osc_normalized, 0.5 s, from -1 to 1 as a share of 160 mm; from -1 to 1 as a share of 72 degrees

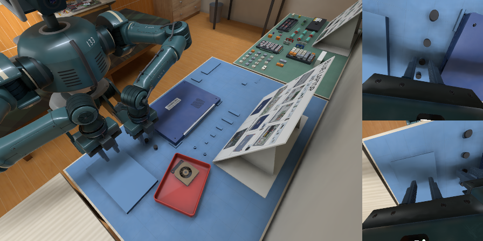R 409 -140 70, 1 1 -100, -1 100 1, 31. L 425 -9 22, 0 -1 -100, 0 100 -1, 30. Base. Camera 800 -222 594, -44 48 -76, 77 64 -3

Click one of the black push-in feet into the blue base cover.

[0.000, 0.000, 0.000, 0.000, 0.000, 0.000, 0.45, 0.000, 0.000, -0.003, 0.000, 0.000, 0.000, 1.00, 0.000, 0.000, 0.000]
